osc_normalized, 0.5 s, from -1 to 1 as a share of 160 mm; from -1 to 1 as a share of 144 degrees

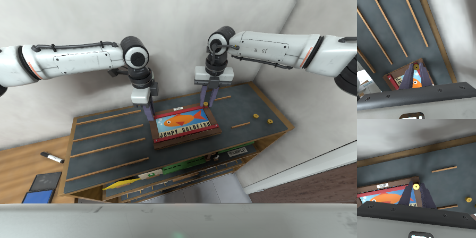R 544 -122 49, 0 0 -100, -7 -100 0, 27. L 477 112 50, 0 0 -100, 100 -3 0, 19. Base. Head 0 54. Camera 143 0 487, 58 0 -81, 0 -100 0

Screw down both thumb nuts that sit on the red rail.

[0.000, 0.000, 0.000, 0.000, 0.000, 0.029, 0.73, 0.001, 0.003, 0.000, 0.000, 0.000, 0.027, 0.74, 0.000, 0.000, 0.000, 0.000, 0.000]
